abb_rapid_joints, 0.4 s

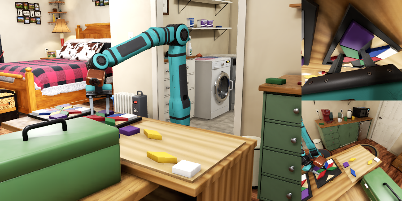R joints -3 -2 109 27 58 -65, 678 122 920, 26 40 -88, -84 54 0, 54. Camera 1342 1218 1250, -64 -74 -22, -75 66 -2
MoveAbsJ [-3.3,-2.4,109.3,27.0,58.3,-65.4], vmax, fine, tool0;
g_MoveTo 53.8;

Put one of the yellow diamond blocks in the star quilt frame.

MoveAbsJ [-5.5,-2.7,105.9,25.2,61.3,-61.6], vmax, fine, tool0;
